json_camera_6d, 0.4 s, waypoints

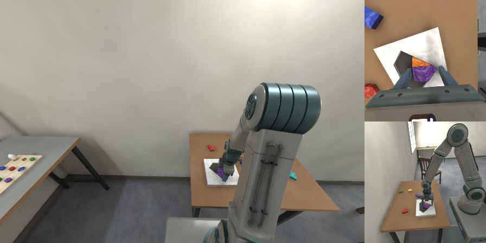R 240 295 698, 0 79 61, -21 60 -77, 71. Base. Camera 1519, 0 -79 -61
{"arm": {"position": [0.240, 0.295, 0.698], "rotation": [0.977, 0.128, -0.170, -0.212, 0.601, -0.771], "gripper": 0.071}, "base": [0.000, 0.000, 0.000]}

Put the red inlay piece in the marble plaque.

{"arm": {"position": [0.237, 0.255, 0.699], "rotation": [0.939, 0.209, -0.275, -0.345, 0.578, -0.740], "gripper": 0.060}, "base": [0.000, 0.000, 0.000]}
